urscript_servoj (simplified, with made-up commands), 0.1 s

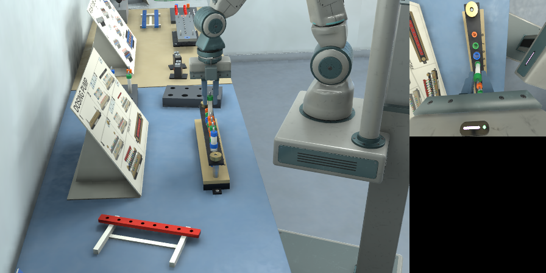R joints -4 10 33 128 -8 44 -72, 358 207 173, 0 0 -100, -91 -41 -1, 17. Torso joints 501. Base. Camera -135 1564 844, 31 -82 -48, -94 -35 -1
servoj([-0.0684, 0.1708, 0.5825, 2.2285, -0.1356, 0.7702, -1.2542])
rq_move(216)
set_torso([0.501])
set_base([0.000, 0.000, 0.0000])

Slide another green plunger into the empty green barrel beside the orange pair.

servoj([-0.0961, 0.2332, 0.5635, 2.2606, -0.1949, 0.6898, -1.1974])
rq_move(255)
set_base([0.000, 0.000, -0.0002])
